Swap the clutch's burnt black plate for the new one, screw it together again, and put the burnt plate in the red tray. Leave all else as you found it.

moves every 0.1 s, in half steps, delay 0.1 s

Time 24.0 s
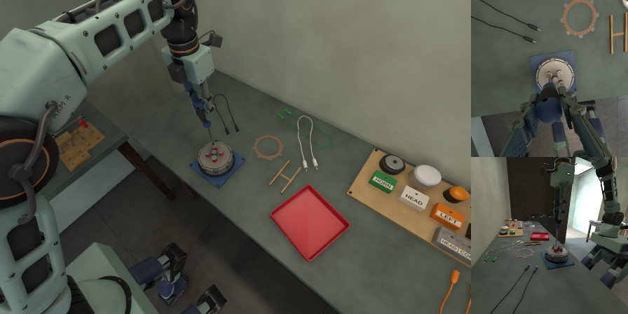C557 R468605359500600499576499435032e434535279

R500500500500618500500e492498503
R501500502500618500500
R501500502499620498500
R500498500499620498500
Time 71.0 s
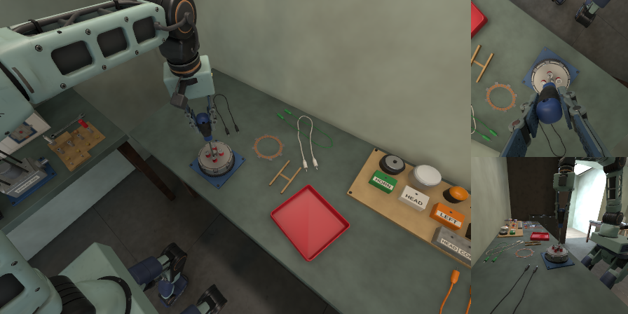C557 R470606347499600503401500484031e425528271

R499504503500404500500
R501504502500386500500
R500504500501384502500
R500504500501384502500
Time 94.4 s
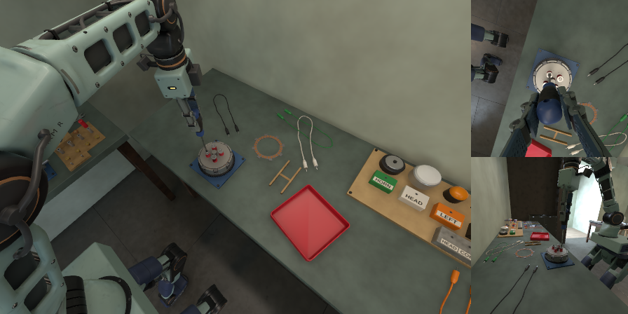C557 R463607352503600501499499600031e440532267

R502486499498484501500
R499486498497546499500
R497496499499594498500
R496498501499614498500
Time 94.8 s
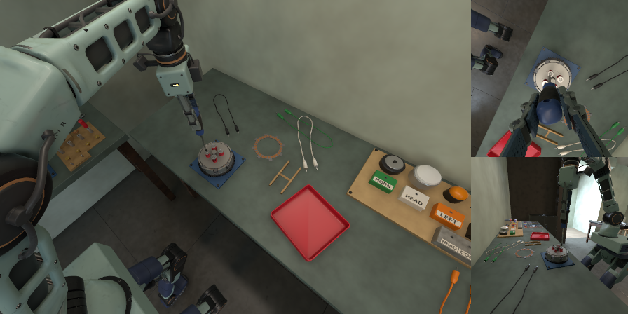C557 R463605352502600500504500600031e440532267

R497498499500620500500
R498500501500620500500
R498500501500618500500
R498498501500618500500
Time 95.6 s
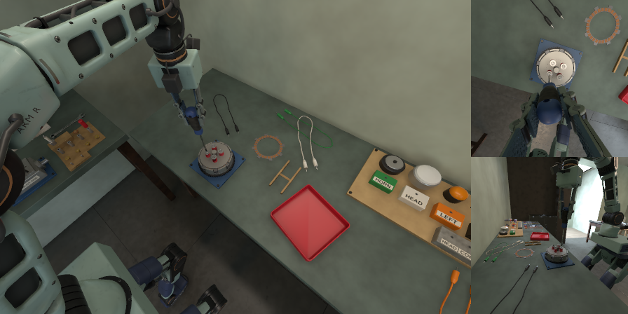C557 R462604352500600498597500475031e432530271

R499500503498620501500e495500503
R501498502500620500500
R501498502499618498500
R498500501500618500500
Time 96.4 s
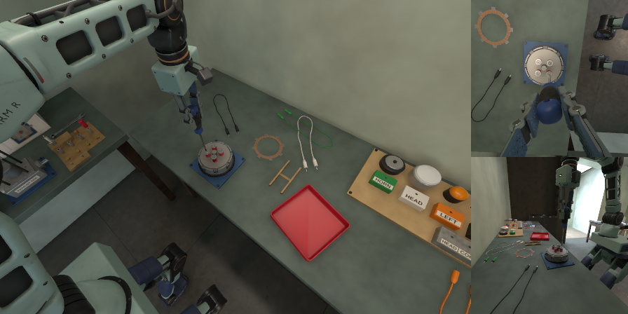C557 R463604353498600502453500412031e427529273

R500500500500614500500
R502498499500600500500
R502500499500578500500
R500510500500546500500
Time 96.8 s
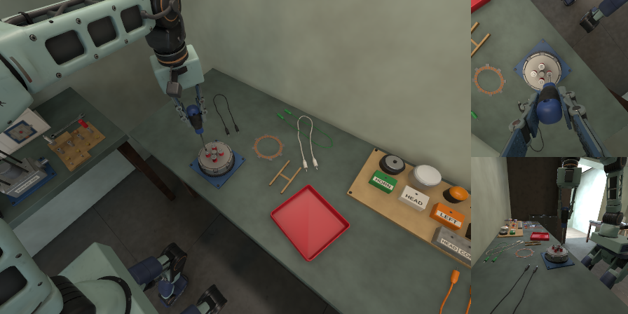C557 R463604353499600502407500465031e424529273

R500516500
R500512500
hold
hold
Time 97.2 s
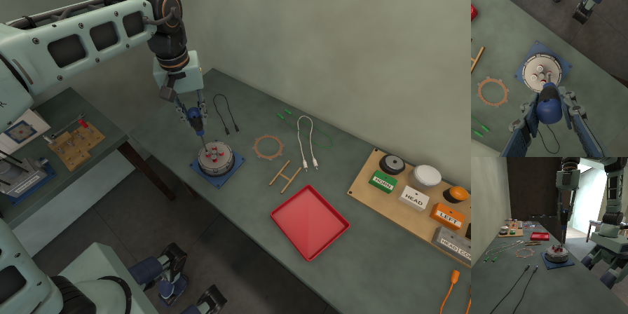C557 R463607353500600503401500484031e423529273

R498502501500452500500
R498504501500404500500
R498504501500386500500
R498504501500384500500e523506498
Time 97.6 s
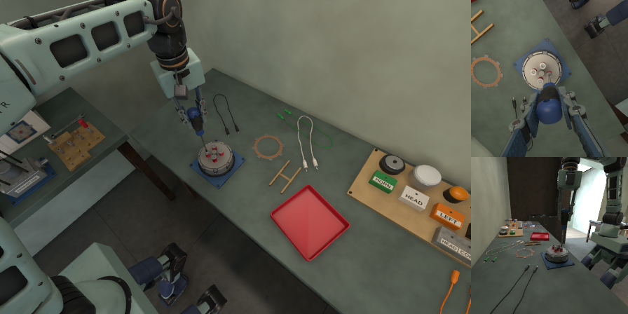C557 R463606353499600502418501442031e424529273

R500504500498386501500
R499504498499384503500
R499504498501384502500
R499504498500386500500
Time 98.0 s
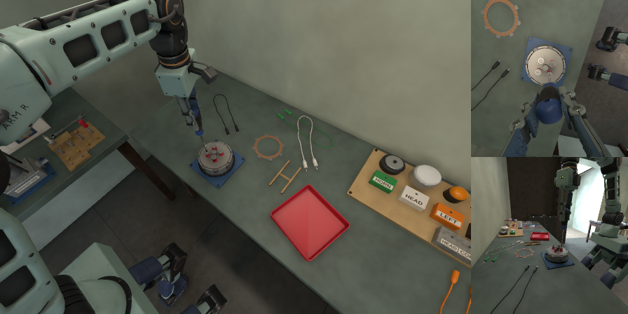C557 R462606353498600501491501400031e428530273

R499504498500384500500
R499502498498382501500
R501502497498386501500
R501502497498386501500
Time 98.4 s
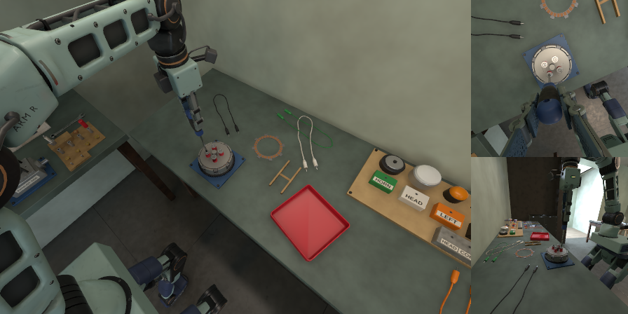C557 R462606353499600499571500429031e431530272

R501502497501386502500
R501502497501386502500
R501502497498384501500
R502502499498384501500
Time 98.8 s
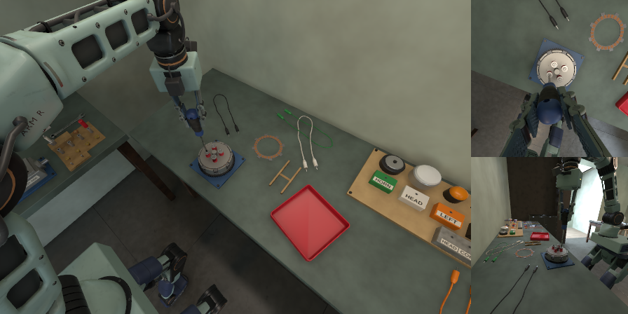C557 R462606352501600499600500507031e433531271

R503502498498384501500e522504490
R502502496500384500500
R503502498500384500500
R502502499498384501500
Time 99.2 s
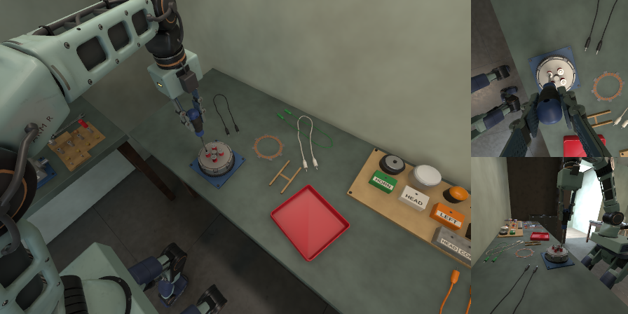C557 R462606352502600500568499574031e437531268

R503502501498384501500
R502500499498394501500
R502494499500432500500
R501486497498484501500
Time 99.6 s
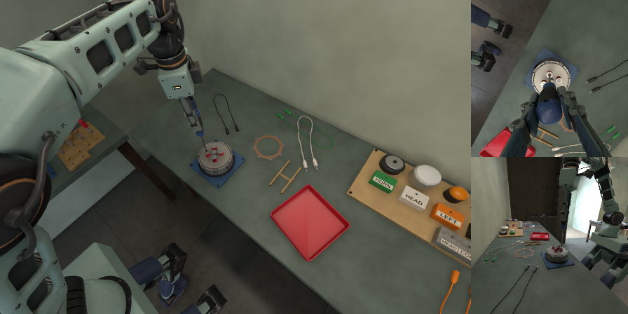C557 R463606352502600501483499599031e440532266

R499486498497546499500
R498496501499594498500
R496498501499616498500
R497498499500618500500
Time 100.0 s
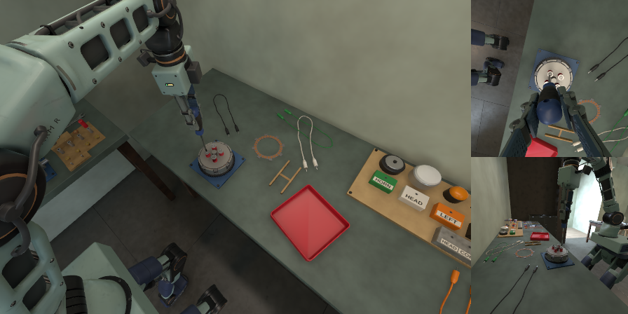C557 R463605352502600499526500597031e439532267

R498498501500618500500e490498507
R498500501500618500500
R498500501500620500500
R498498501500620500500
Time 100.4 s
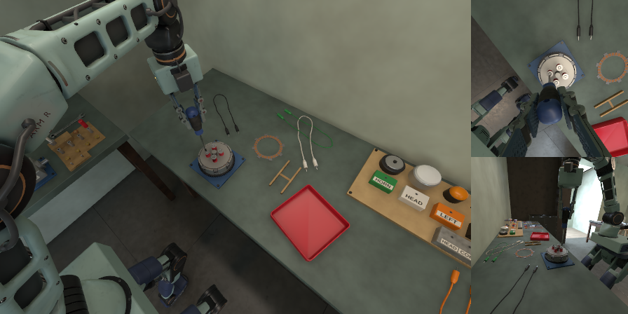C557 R462605352501600498591500541031e436531269

R498498501500620500500
R499498503499616498500
R499500503497620499500
R499500503500620500500
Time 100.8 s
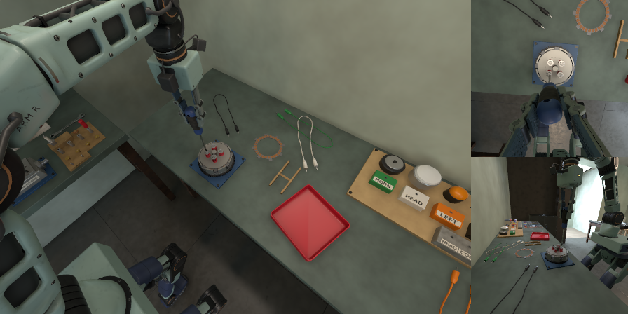C557 R462604352499600498588500453031e432530271

R501500502500618500500
R500498500500620500500
R501498502500620500500
R501498502500618500500
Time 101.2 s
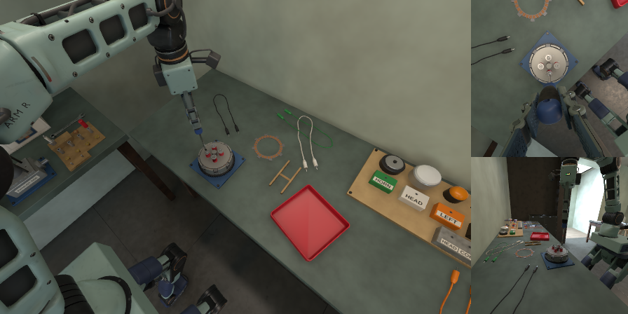C557 R462604353498600500519500402031e429530273

R503500501499620498500
R502500499499620498500
R502498499500618500500e492498498
R500498500500614500500
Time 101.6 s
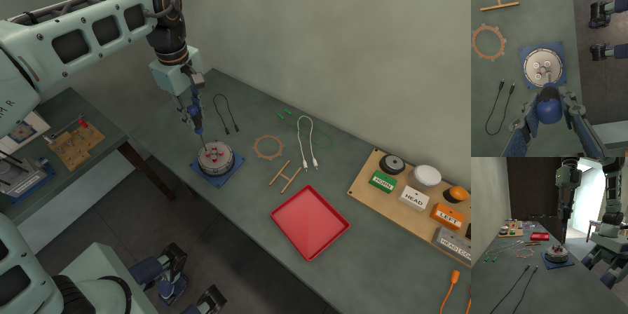C557 R463604353499600502435500424031e426529273

R502500499500600500500
R500502500500580500500
R502508499500546500500
R500516500
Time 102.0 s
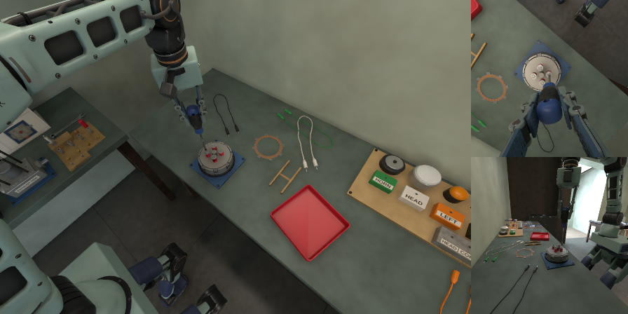C557 R463604352500600503402500482031e424529273

R500512500
hold
hold
R498502501498452501500
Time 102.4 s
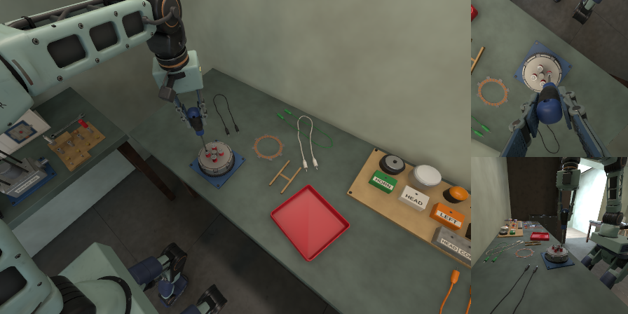C557 R463606352500600503401500484031e424529273

R498504501498404501500
R498504501500386500500
R497504499500386500500
R497504499500384500500
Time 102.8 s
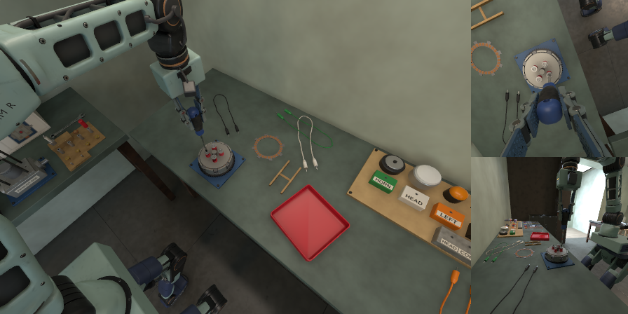C557 R462606353499600502432501427031e425529273

R500504500499384503500
R500504500499384503500
R499504498498384501500
R496504498500382500500e520504494
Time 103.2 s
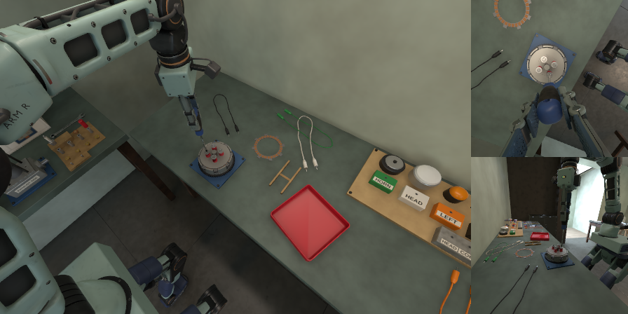C557 R462606353498600500512500401031e428530273

R498504497499384503500
R501502497499384503500
R501502497499384503500
R501502497498386501500
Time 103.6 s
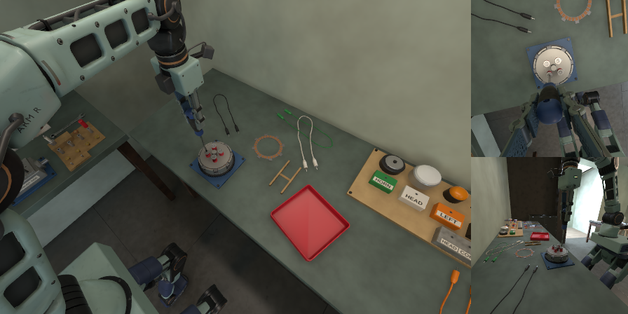C557 R462606352499600499584500446031e432530272

R501502497498386501500
R501502497498384501500
R501502497499384503500
R501502497498384501500
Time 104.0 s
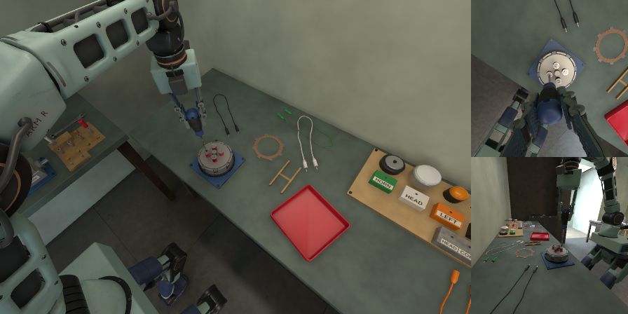C557 R462606352501600499596499528031e434531270

R501502497498384501500
R502502499498386501500
R503502498498384501500e528508491
R502502499498384501500
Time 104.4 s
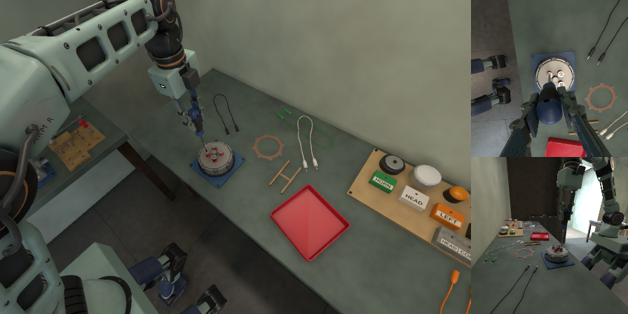C557 R462606352503600500540499592031e437531268

R503500498498394501500
R502494499498432501500
R502486499498484501500
R499486498497546499500
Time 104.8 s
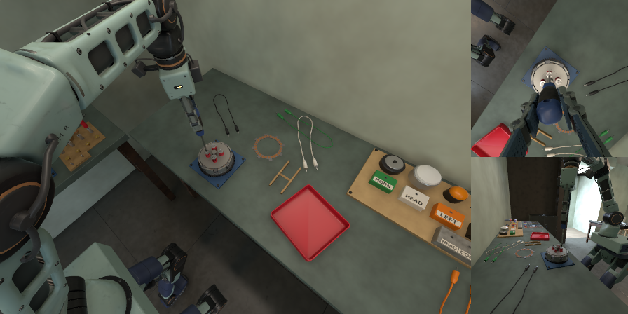C557 R463605352502600501480499598031e441532266

R496496501497594499500
R497498499499614498500
R498498501500620500500
R498498501500620500500
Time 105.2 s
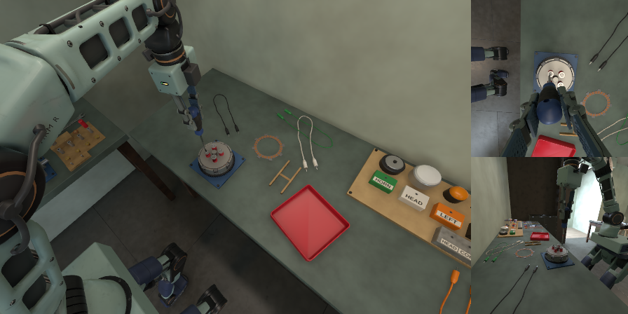C557 R462604352502600499546500589031e438532268

R498500501499620498500
R498498501499618498500
R498498501500618500500
R498500501500618500500
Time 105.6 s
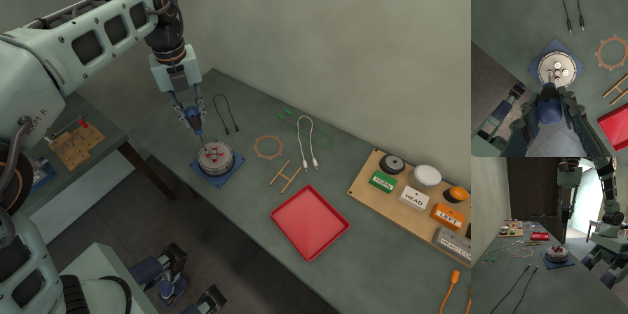C557 R462604352500600498598500519031e434531270

R498500501500618500500
R499498503499618498500e493498505
R499498503499620498500
R499500503500618500500
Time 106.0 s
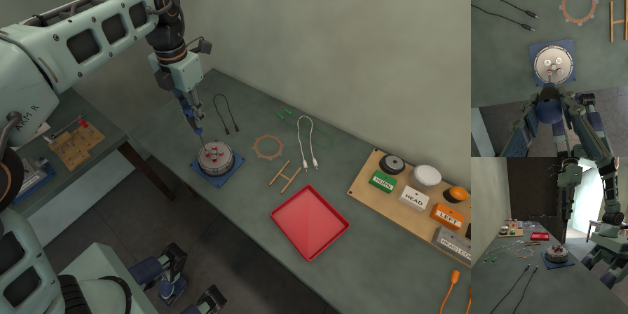C557 R462604352499600498576500435031e432530272

R501500502500618500500
R503500501500618500500
R501500502500618500500
R500498500500620500500
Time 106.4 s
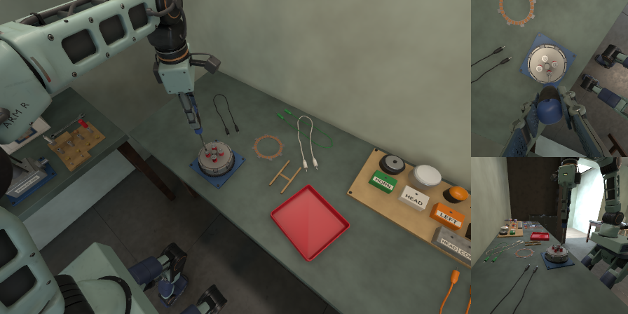C557 R462604353498600500497500400031e429530272

R502498499499620498500
R503498501499618498500
R503500501500614500500
R500500500500598500500
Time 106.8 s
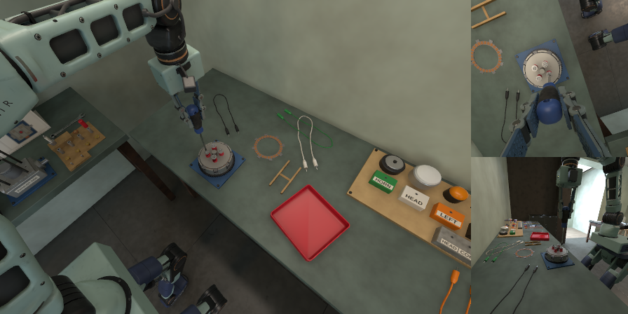C557 R463604353499600502426500432031e425529273

R499500498500578500500
R500508500499546498500
R502516499
R500514500500502500500
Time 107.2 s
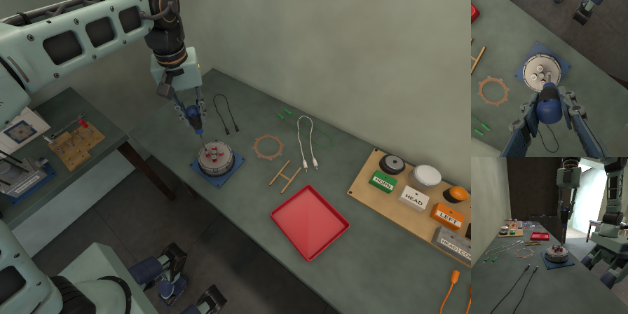C557 R463605353500600502401500484031e423529273

hold
hold
hold
R501504502498450501500
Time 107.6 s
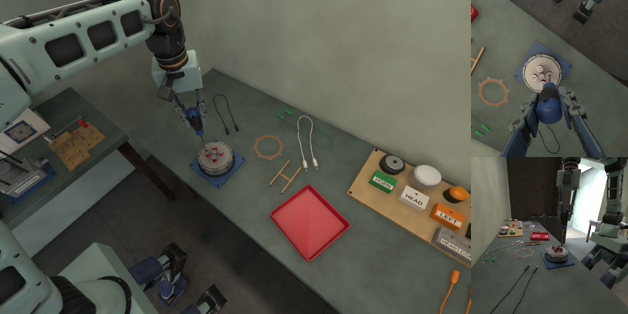C557 R463606352500600503401501484031e423528273

R502506503499402503500
R501506502499386503500e526508502
R498506501499384503500
R497506499501382502500
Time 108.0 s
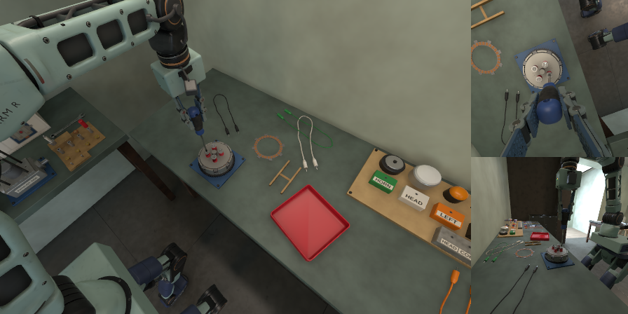C557 R463606353499600501426500433031e426529273

R497506499501382502500
R497506499499382503500
R500506500499382503500
R499506498499382503500
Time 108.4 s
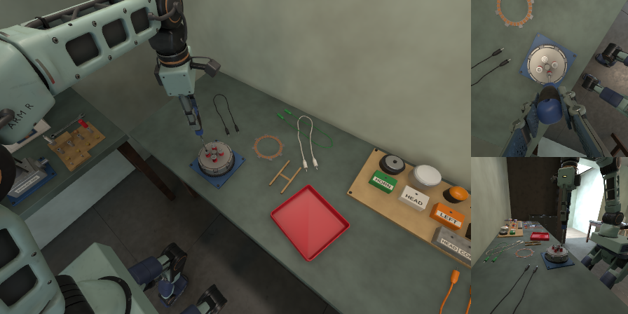C557 R462606353498600499516500401031e429530273

R499506498499382503500
R499506498499382503500
R501506497499382503500
R499506496499382503500e521502492
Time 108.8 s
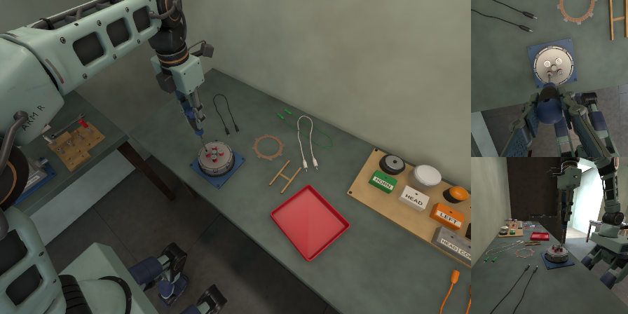C557 R462606353499600498586500449031e432531273

R501506497499380503500
R502506496499382503500
R503506498499382503500
R503506498499382503500
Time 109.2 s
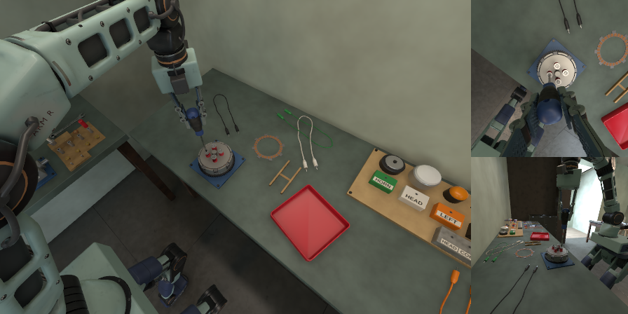C557 R462606352501600498594500534031e436531271

R502506499499380503500
R502506499501382502500
R502506499500388500500
R502498499498430501500
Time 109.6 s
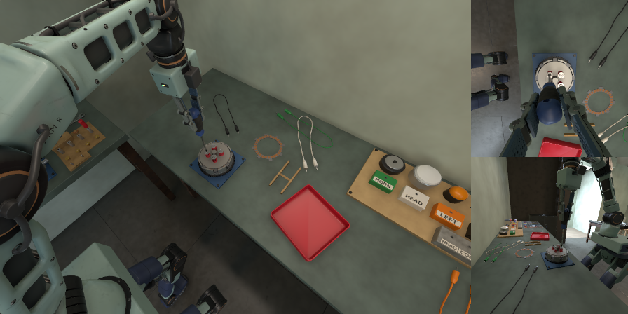C557 R463606352502600499543500590031e439532268

R502490499498474501500
R501486497
R501488497500508500500
R501494502500548500500e499502506
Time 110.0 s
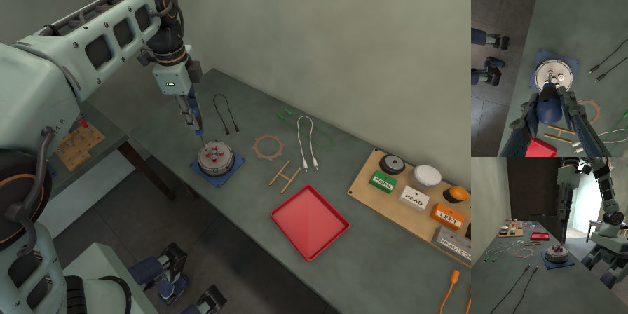C557 R463604352502600499515500599031e440532268

R501498502497592499500
R503500501497612499500
R504500502499616498500
R508498502499614498500
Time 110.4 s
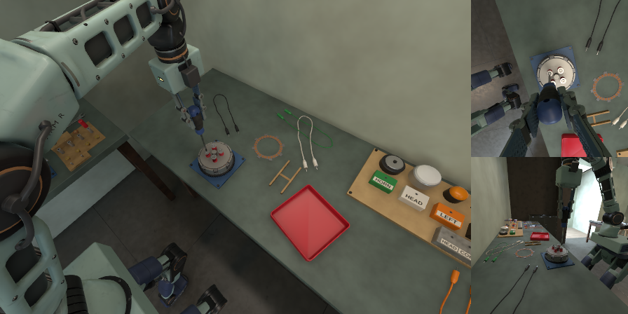C557 R463604352500600498573501568031e438532270

R509498503499614498500
R512500504499616498500
R514500503499616498500
R514500503499616498500
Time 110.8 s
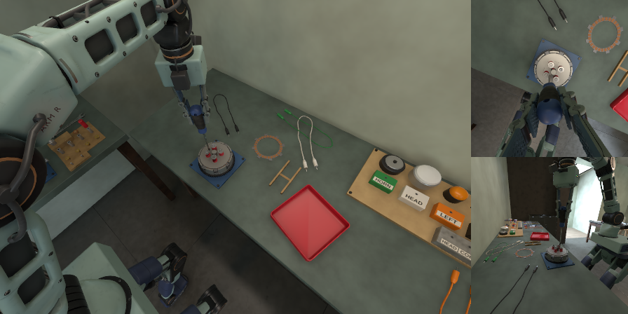C557 R466604353499600497599501488031e436532272

R515500504499614498500
R515502504499616498500
R517502503499614498500e500502507
R518502502499616498500
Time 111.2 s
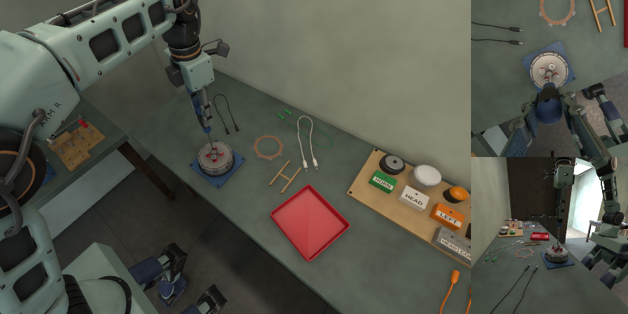C557 R469604353498600498555500416031e434533275

R518502502499616498500
R514502503499614498500
R514502503499616498500
R513502501499618498500
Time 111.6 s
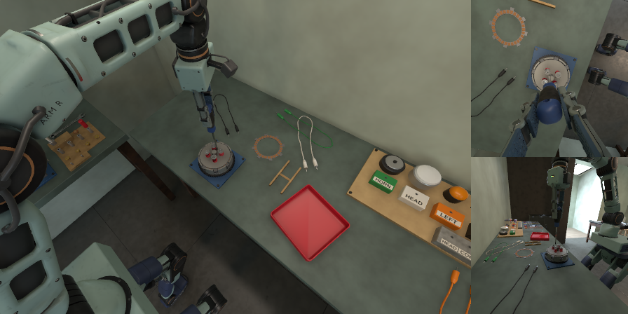C557 R473605354497600500472499404031e433533277

R510502500499616498500
R507502500499614498500
R504502499499606498500
R502500499499566498500
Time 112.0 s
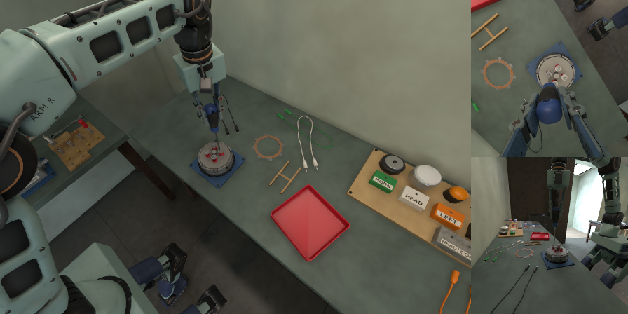C557 R475605354498600501413499451031e431533278

R500500500500524500500
hold
R502500499500500500500
hold
